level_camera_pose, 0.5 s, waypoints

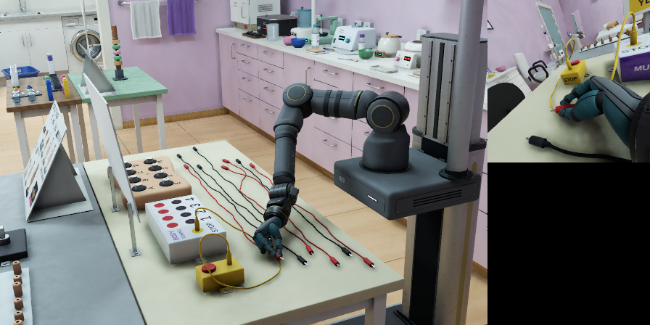R 51 674 1209, 34 41 -85, -93 0 -37, 0, tips 10 31 105, 18 47 107, 6 37 56. Base. Camera 1456, -1 34 94, 100 4 0
R513669552534541415407500463000t500500500i500500500m500500500 B500500500

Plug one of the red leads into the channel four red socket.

R525657565550549429418501443000t504515495i498485494m500500498
